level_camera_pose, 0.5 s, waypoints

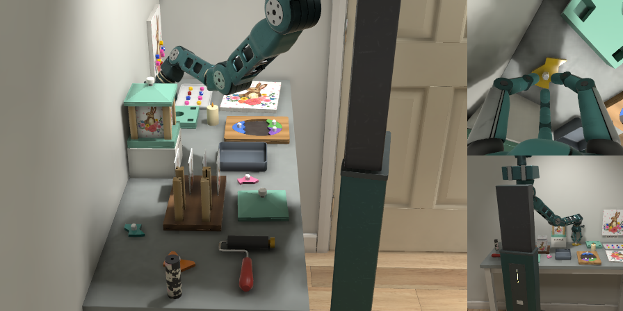R -235 923 1874, 0 100 0, 100 0 9, 25, tips 0 -21 152, 18 10 152, -18 10 152. Base. Camera 974, -1 48 88, 100 1 0
R441731718500600500600500509025t500500500i500500500m500500500 B500500500

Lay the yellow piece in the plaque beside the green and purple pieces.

R441738718500600500600500509025t500501500i499499500m501499500
